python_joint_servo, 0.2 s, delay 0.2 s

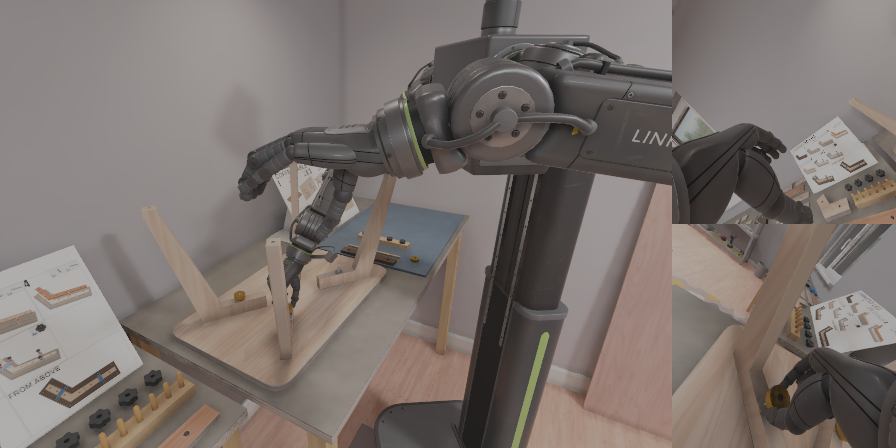R joints 48 21 -92 82 24 -41 48, 470 6 87, 0 -1 -100, 79 61 0, 13, tips 12 22 104, 13 57 105, 6 38 53, -8 35 47, -18 35 43. L joints 110 114 -105 128 92 -30 -6, 418 383 478, 50 -15 -85, -81 26 -52, 67, tips 12 1 105, 17 -79 106, 3 -79 105, -11 -79 102, -23 -80 90. Torso joints 895. Base. Camera 394 726 605, -6 -92 -39, -100 7 -1
right.servo_j([0.844, 0.369, -1.609, 1.429, 0.416, -0.714, 0.837])
right.gripper.move(0.013)
right.move_thumb(0.012, 0.022, 0.104)
right.move_index(0.013, 0.057, 0.105)
right.move_middle(0.006, 0.038, 0.053)
right.move_ring(-0.008, 0.035, 0.047)
right.move_little(-0.018, 0.035, 0.043)
left.servo_j([1.922, 1.994, -1.837, 2.230, 1.602, -0.516, -0.111])
left.gripper.move(0.067)
left.move_thumb(0.012, 0.001, 0.105)
left.move_index(0.017, -0.079, 0.106)
left.move_middle(0.003, -0.079, 0.105)
left.move_ring(-0.011, -0.079, 0.102)
left.move_little(-0.023, -0.080, 0.090)
torso.move(0.895)
base.move(0.000, 0.000, 0.000)

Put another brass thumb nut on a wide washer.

right.servo_j([0.830, 0.355, -1.610, 1.390, 0.407, -0.690, 0.834])
right.gripper.move(0.000)
right.move_thumb(0.014, 0.034, 0.101)
right.move_index(0.014, 0.047, 0.102)
right.move_little(-0.018, 0.034, 0.043)
